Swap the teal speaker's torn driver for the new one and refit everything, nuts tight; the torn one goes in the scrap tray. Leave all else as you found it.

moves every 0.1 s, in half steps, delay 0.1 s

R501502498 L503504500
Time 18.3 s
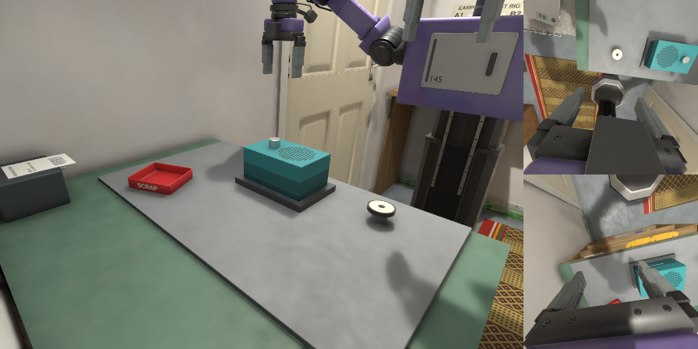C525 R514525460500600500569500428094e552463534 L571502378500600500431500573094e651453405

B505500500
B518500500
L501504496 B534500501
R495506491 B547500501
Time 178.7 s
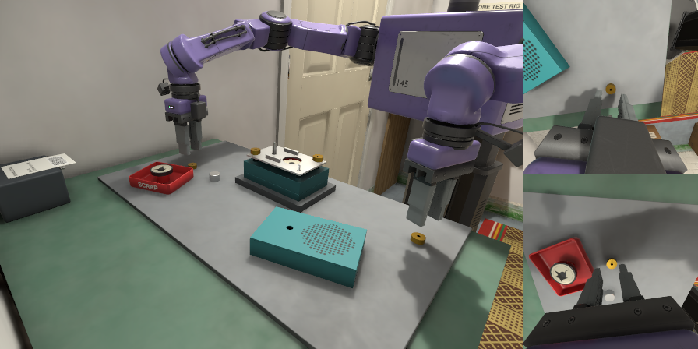C525 R458568429500600500540500592031e511497495 L569568356500600500586500552032e646496324

R503502502502374501500 L502502501500392500500
R503502502500374500500 L503500500500392500500
R504500501500382500500 L503502500500398500500e488488503
R504500501499416502500 L503500500500428500500
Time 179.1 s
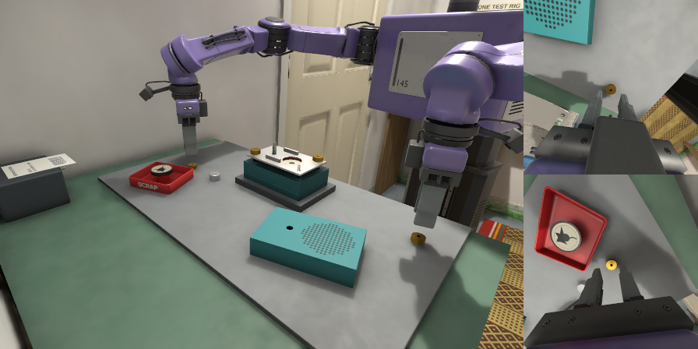C525 R458568429500600500463500593031e511501495 L568568356500600500534500594032e645493325

R504500501499454502500 L503502502500462500500
hold
hold
L503500500
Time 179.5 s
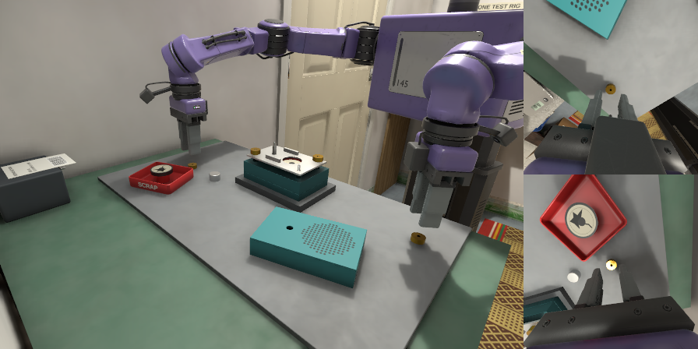C525 R458568429500600499437500578031e510502496 L569568356500600500510500599032e645492325

hold
hold
R503520502501494498500 L503514500502484501500
R502540504503486500500 L503530500502470501500
R503554505 L503546500500472500500
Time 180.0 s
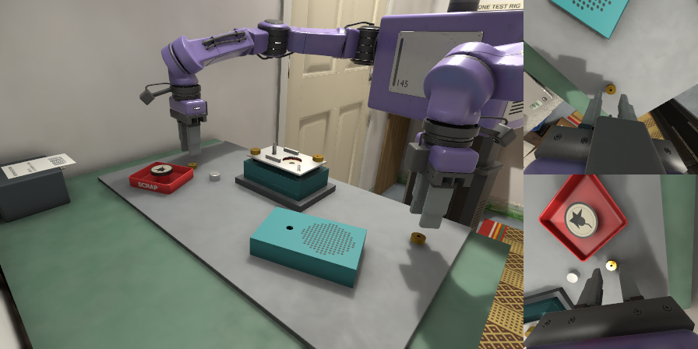C525 R458569429500600500436500577031e510502496 L569569356500600500505500600032e645492325

R503550502 L503554500500484500500
R503538502 L504546501
R504524501e504524485 L504532501
R504510501 L504516501
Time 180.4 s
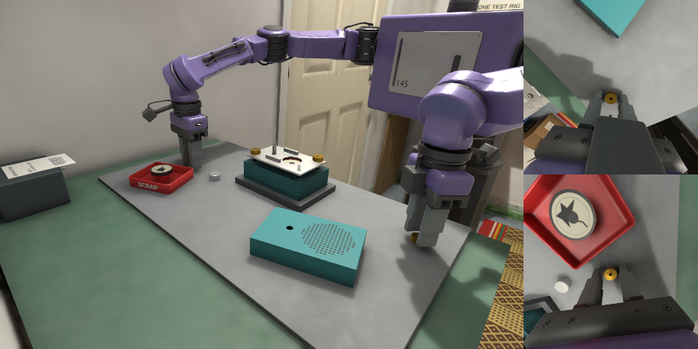C525 R458578429500600501433499574031e510506495 L569577356500600500495500600032e643494325

R504506501 L502508501
L502504501
hold
hold
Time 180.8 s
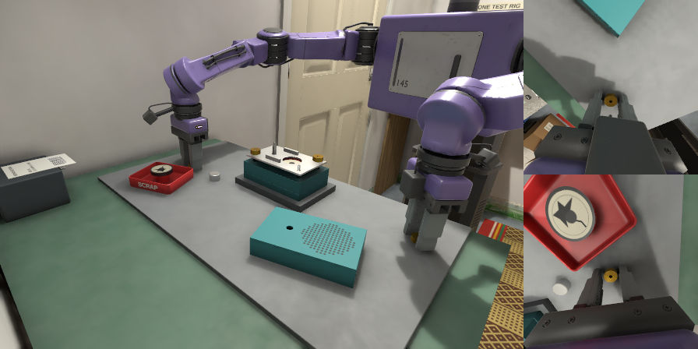C525 R458579429500600501433500574031e510508495 L569579356500600500495500600032e643495325

R504500501500500500482 L503500500500500500481
hold
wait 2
R503494502 L502496501
R503482502 L502484501e494502501
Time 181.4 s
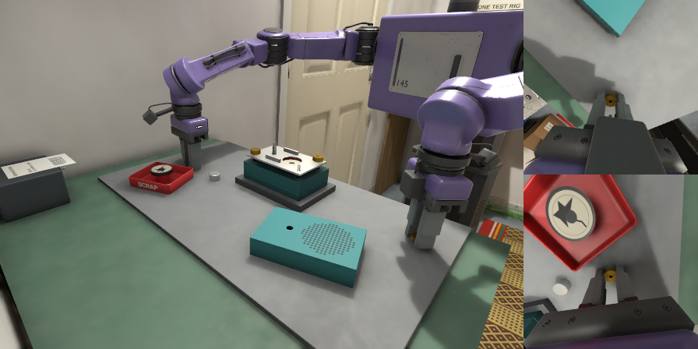C525 R458579429500600501433500574021e510508495 L569579356500600500495500600021e643495325

R516468500500498500490 L491470508500496500500
R538456497500494500500 L471458523500486500500
R566448494500490500500 L445448540500478500500
R590444490500486500500 L421446557500470500500
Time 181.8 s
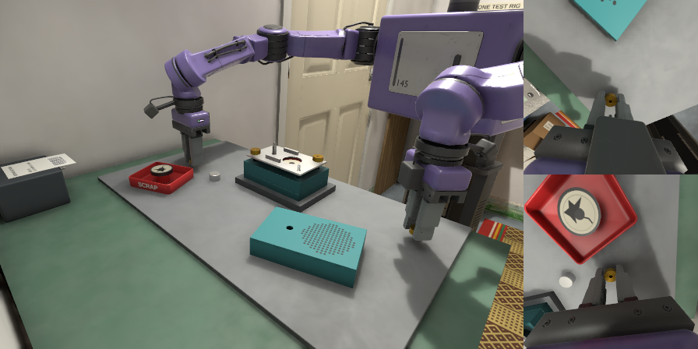C525 R460574429500600501432500573021e510505497 L567574357500600500492500600021e641493325

R607446488500484500500 L408446567500466500500e389456537
R615446487500484497500e503472525 L403448571502464501500e386462547
R619448485500484497500e503476518 L403450571502464501500e392468555
R619448485501484498500e505474509 L400452571500466503500e395468564
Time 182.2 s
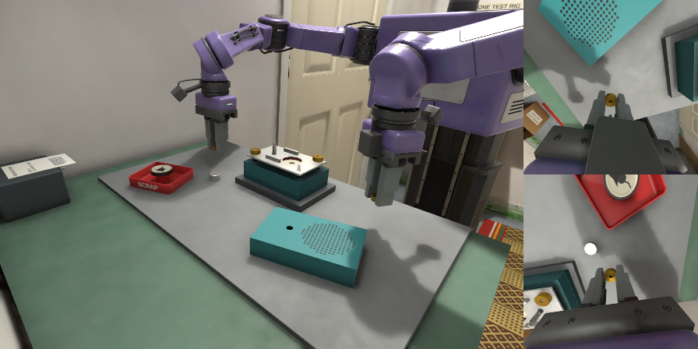C525 R477564427499600500425499567021e511498505 L551564368501600500472500596021e623484331

R617452486501484498500e504472501 L400452571500466503500e400474571
R608456487501484498500 L401454569500466503500e404482575
R594464488501486498500 L412460562502468501500e418490570
R577472490501490498500 L430470549502474501500e434496563
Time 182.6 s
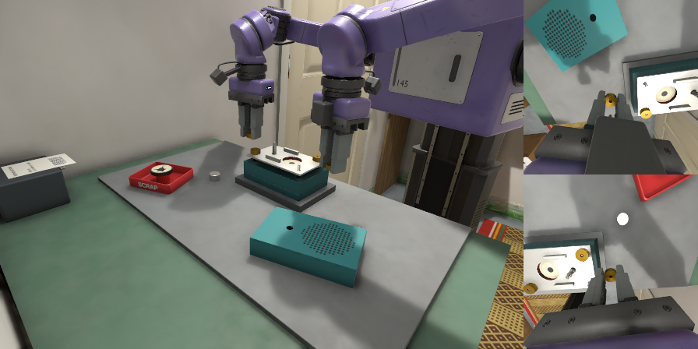C525 R500554424500600500418500558021e512491507 L530554382500600500450500587021e602477347

R555480492501494498500 L453480534499482502500e454502545
R535488495500496500500 L471488520499490502500e471504530
R521492496 L486494512
L495498503502498501500
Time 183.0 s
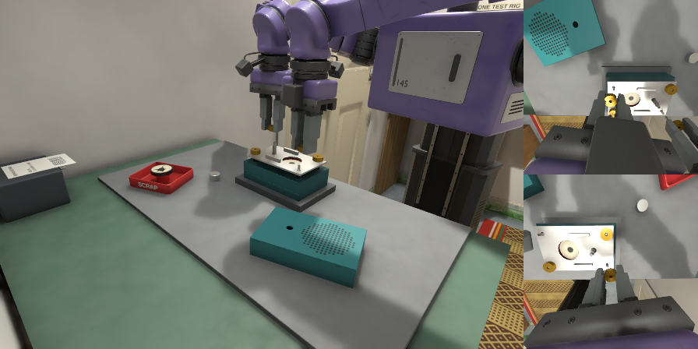C525 R509551422500600501416500554021e512489506 L521550389500600500441500581021e596477353

R507498501
hold
hold
hold
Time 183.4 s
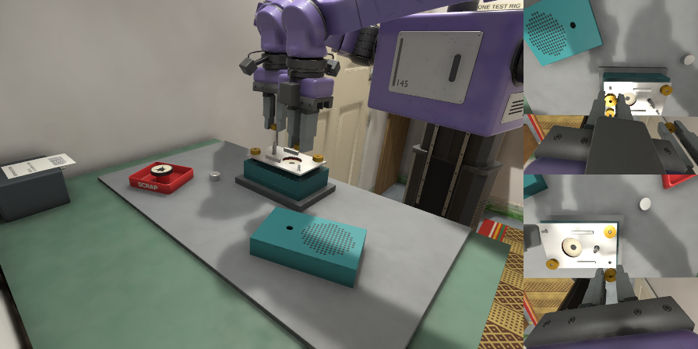C525 R510550422500600501416500554021e513489507 L520550389500600501440499580021e596477353

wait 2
R504522498 L504520501498498499500
R505540497498500499500 L506540502
R504552498 L504552501
R501546498 L503548500
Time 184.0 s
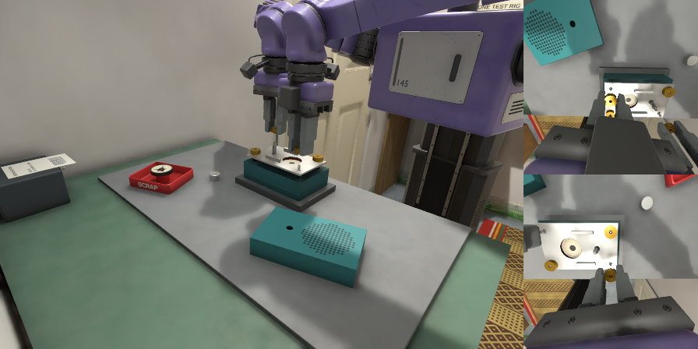C525 R510553422500600501416500554021e512490506 L521553389500600500440500580021e595477354

R502534501 L503534500e488526498
R504522501 L504522501
R503512500499500502500 L504512501
R503506500499506502500 L502506501499508502500
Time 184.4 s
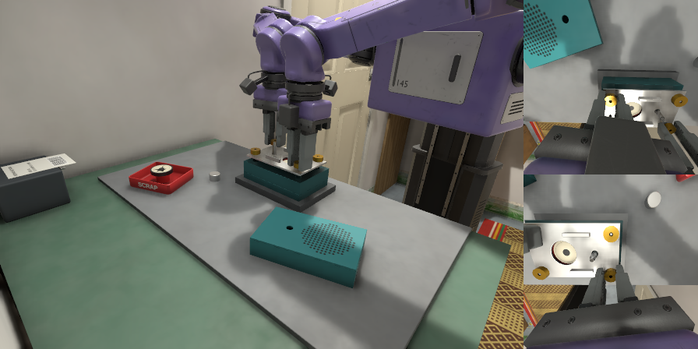C525 R510560422501600500416500554021e512493506 L521560389501600500440500580021e594481353

R503504500500546500500 L503504500500548500500
R503504500500590500500e503484490 L503504500500592500500e494540485
R503504500500622500500 L503504500500622500500
R503504500500632500500e506474487 L503504500500632500500e495554481
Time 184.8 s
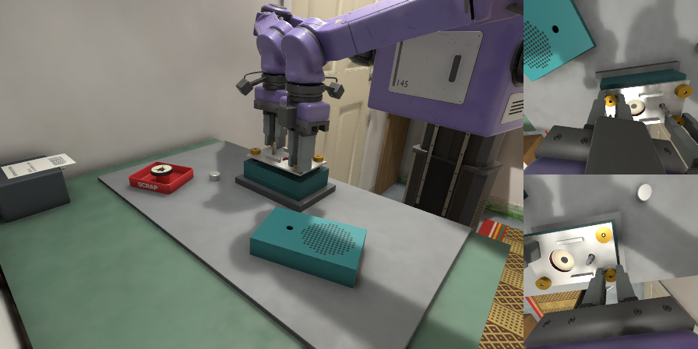C525 R510560422500600500432500573021e512491506 L521560389500600499462500592021e594483352

R503504500500634500500 L502504501500634500500
R503504500500634500500 L502504501500634500500e492554488
R504504498500634500500 L503504502500634500500
R504504498498634499500e511468480 L503504502501634498500e493552492
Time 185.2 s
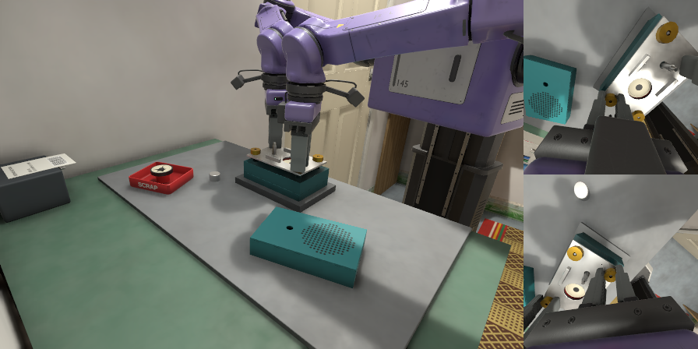C525 R510560422500600500507500600021e514485504 L521560389500600500542501591021e594491348

R504504498498634499500 L503504502501634498500
R504504498498634499500e513468480 L503504502500636500500e494550498
R504504498500634500500 L503504502500636500500
R502504497500636500500e517466475 L503504502500636500500e494550501
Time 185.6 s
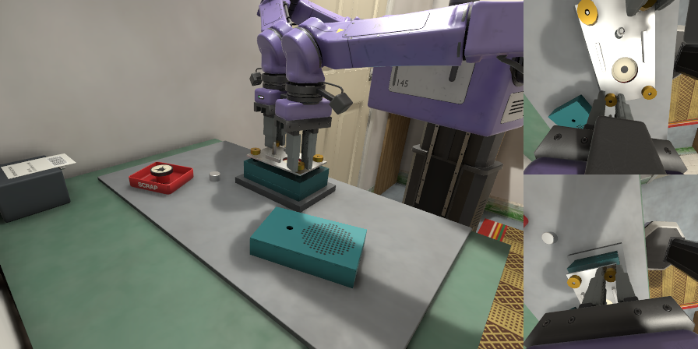C525 R510560422500600500579500562021e516477502 L521560389500600499595500530021e594498346

R502504497500636500500 L503504502501634498500
R502504497498634499500 L503504502501634498500e493548502
R502504497498634499500 L503504502501634498500e496548505
R502504497498634499500e527462463 L505504504501634498500
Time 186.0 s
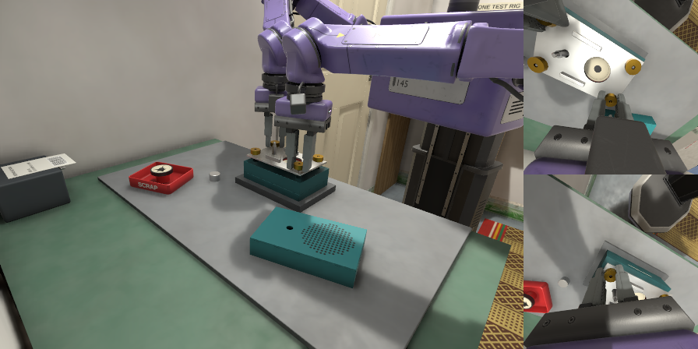C525 R510560422500600500598500483021e521470498 L521560389500600499586500449021e594505346

R502504497500634500500 L506504502501634498500
R501504498500634500500e534466458 L506504502500636497500e494544511
R501504498500636500500 L506504502500636497500
R501504498500628500500 L504504501500628497500e494542513
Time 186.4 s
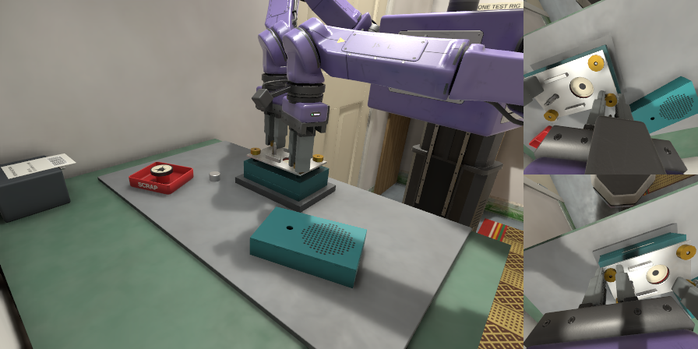C525 R510560422500600500553500415021e527461493 L520560389499600499520500402021e594513346

R501504498500588500500 L504504501501588498500
R501504498500544500500 L504504501501544498500
hold
hold
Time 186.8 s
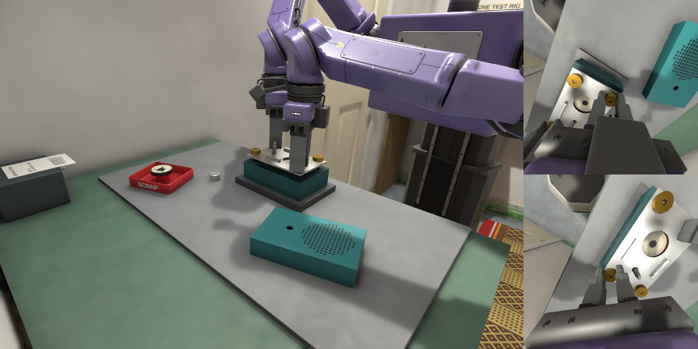C525 R510561422501600500497500400021e533456488 L521560389500600500462499407021e593518347

hold
R501504498500500500510 L504504501500500500510
R501504498500490500508 L504504501500492500508
R501502498502452501500e474524510 L504504501500452500500
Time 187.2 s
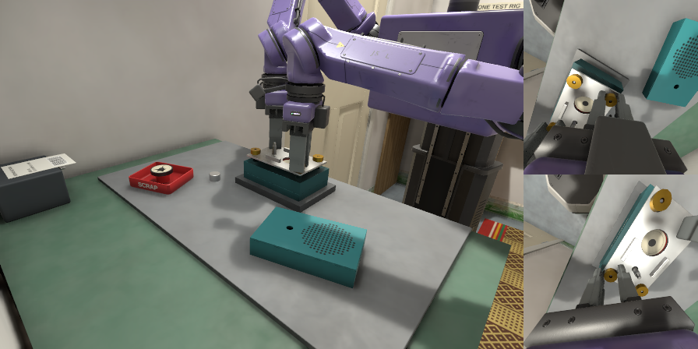C525 R510561422501600500496500400031e533456488 L521560389500600500461499408023e593518347

R502500501499408502500 L503500500500408500500
R502500501499378502500 L504498501500378500500e496468499
R503502502500370500500 L502500501500370500500
R502500501500368500500e458552527 L502500501500368500500e497470500
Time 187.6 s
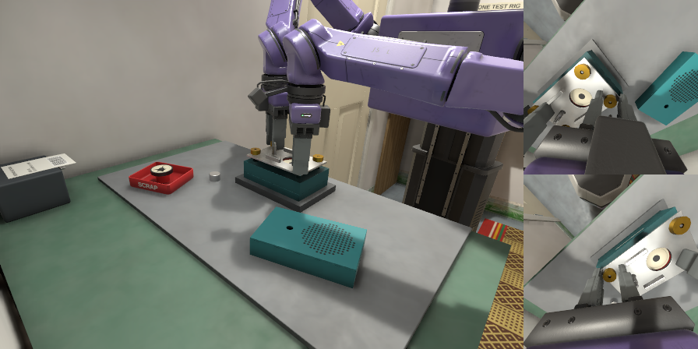C525 R510561422500600499541499409029e528460492 L521561389500600499507499400029e594513346

R502500501500368500500 L503500500500368500500
R502500501499368502500e463556524 L503500500502368501500e498470503
R503502500499368502500 L503500500499368502500
R504502501499368502500e469554516 L503500500500368500500e496470505
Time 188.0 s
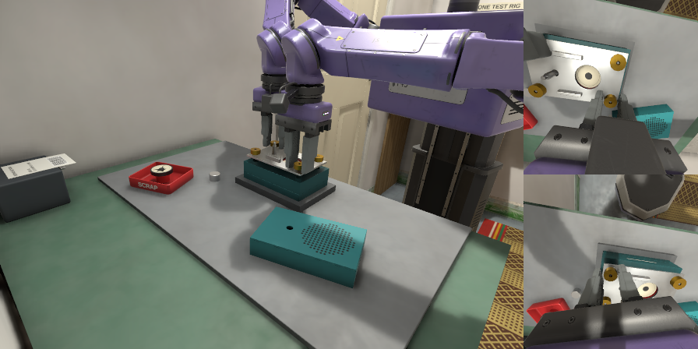C525 R510561422501600500595499469029e521468498 L521561389500600500578500437029e594506346

R503502500500368500500 L504500501500368500500
R502500501500368500500e476550511 L503500500500368500500e497470507
R502500501499368502500 L503500500499368502500
R503502502499368502500e480548509 L503500500499368502500e496468512
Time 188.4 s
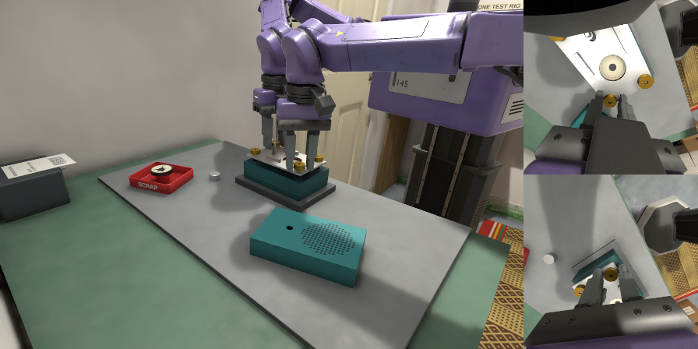C525 R510561422501600500587499550029e517477501 L521561389500600500599500516029e594499346

R504502501499368502500 L503500502500366500500
R503502500500368500500e485548503 L503500502502366501500e494468513
R503500500499368502500 L503500500502368501500
R502502501499368502500e488546503 L503502500500368500500e495468516
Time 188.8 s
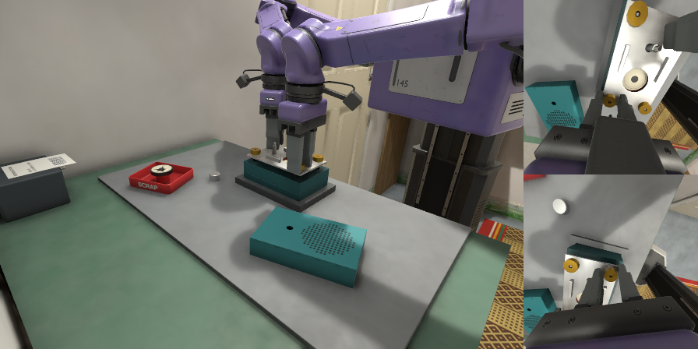C525 R510561422501600500521500598029e514484504 L521560389500600500554500584029e594492348

R502500501499368502500 L503500500500368500500
R502502501502368501500e490542500 L503500500500368500500e493468522
R502500501500376500500 L503500500499376502500
R504502501500414500500 L503502500500414500500
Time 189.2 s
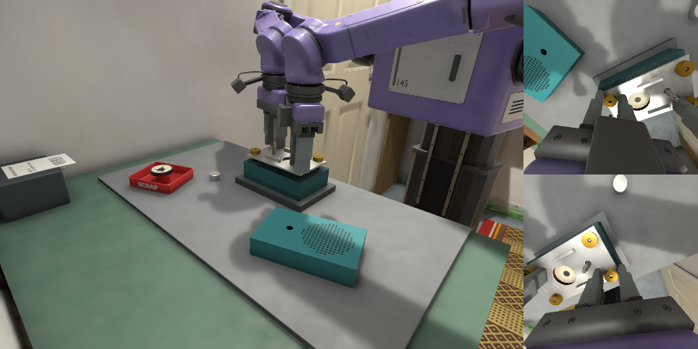C525 R510561422500600500442500581029e512491506 L521560389500600500474500597029e594484351

R503500500499458502500 L503500500500458500500
hold
R503500500500500500484 L504500501500498500484
hold
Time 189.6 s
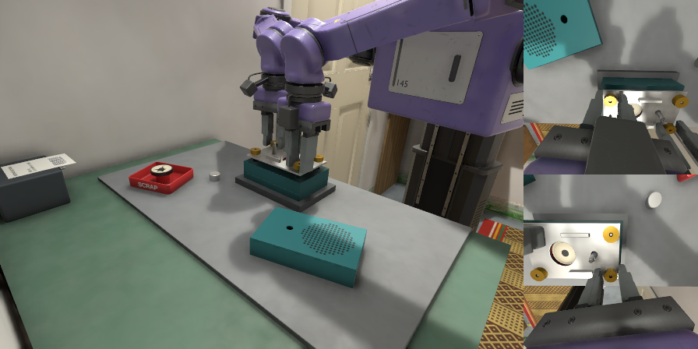C525 R510560422500600500416500554029e511494506 L521560389500600500440501580029e594480353

R503502500500500500500 L503502500
hold
R503502500500508500500 L503502500500508500500e495516496
R503502500500546500500e501496493 L503502500500548500500e496528489
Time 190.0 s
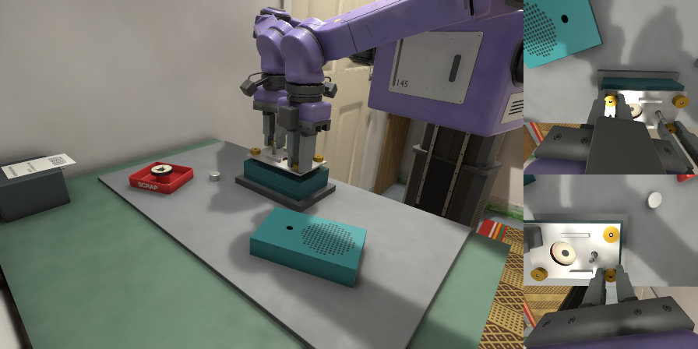C525 R510560422500600500416500554021e511494506 L521560389500600500440501580021e594480354

R503502500500592500500 L503502500500592500500
R503502500500622500500e504474488 L503502500500622500500e497548482
R503502500500632500500 L502502501500630500500
R503502500500632500500e507470485 L502502501501632498500e495554483
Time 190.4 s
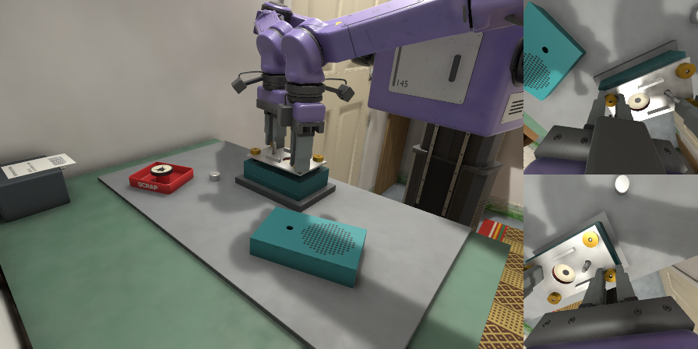C525 R510560422500600500457500590021e512490505 L521560389500600499492501600021e594485351

R503502500500632500500 L502502501501632498500
R504502498500632500500 L503502502501634498500e496552489
R504502498500634500500 L503502502500634500500
R504502498500634500500e513466480 L503502502503634500500e496550492
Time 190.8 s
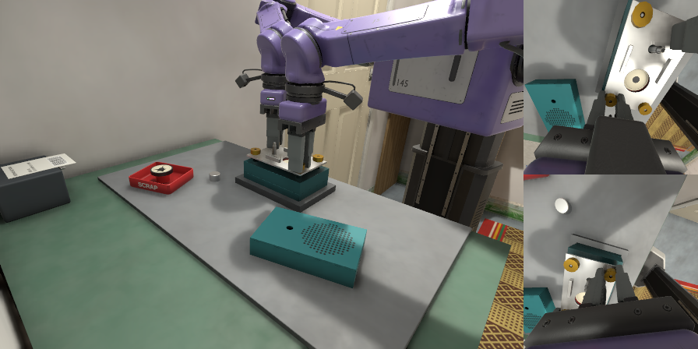C525 R510561422500600500538500592021e514484504 L521560389500600499568501573021e594493348

R504502498498632499500 L503502502501632498500
R504502498498632499500 L503502502501632498500e493550499
R502502497498632499500 L503502502501634498500
R502502497500634500500e519464469 L503502502501634498500e494550501
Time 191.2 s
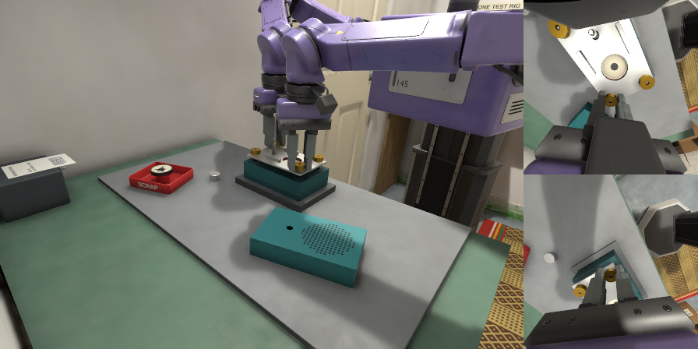C525 R510561422500600500594500534021e517476502 L521560389500600499600500499021e594500346

R502502497500634500500 L503502502501634498500
R502502497500634500500 L503502502501632498500e496548505
R502502497500632500500e529462464 L503502502501632498500
R502502497500632500500 L503502502501632498500
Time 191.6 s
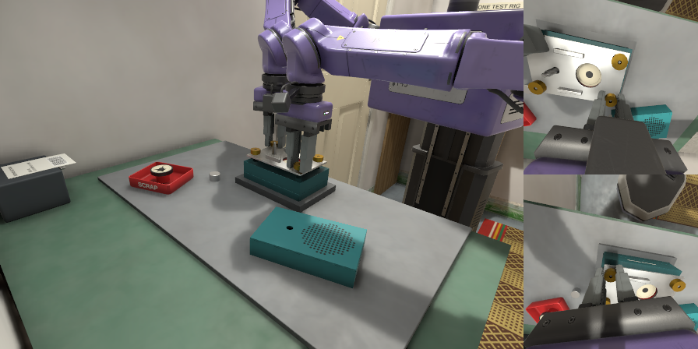C525 R510561422500600500588500452021e522468497 L521560389499600499566500425021e594508346

R502502497500632500500 L504502501501634498500
R501502498500634500500e535466456 L504502501501634498500e494538511
R501502498500626500500 L504502501500626497500
R500502497500588500500 L504502501500586497500
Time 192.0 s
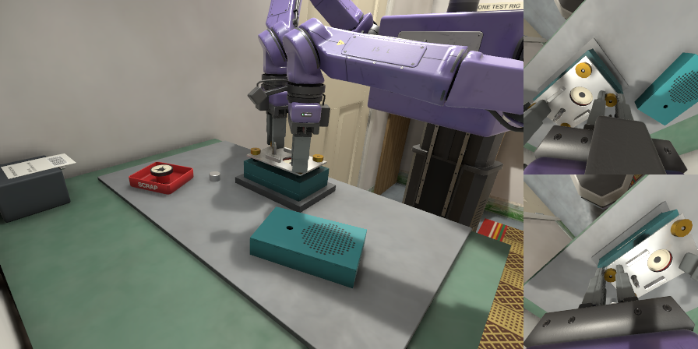C525 R510561422501600500514500401021e530458490 L521561389500600500479500402021e594516347

L504502501500542500500
L504502501500512500500
hold
hold
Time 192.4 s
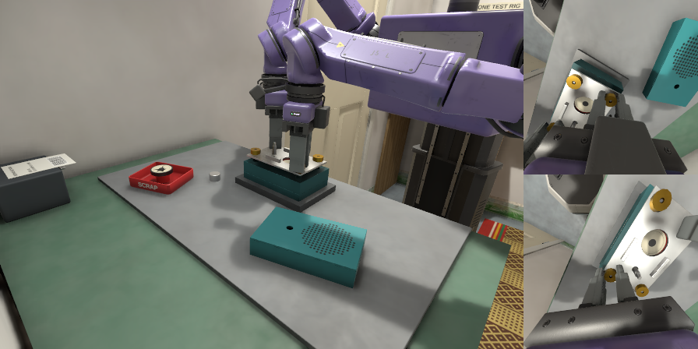C525 R510561422501600500495500400021e532456488 L521561389500600500461500408021e594517347

R501502498500498503510 L504502501500498500510e494510508
R501502498500490503508 L504502501500490500508
R501502498500450500500 L504502501500450500500
R503500500500408500500e459538526 L503500500500408500500e496476499
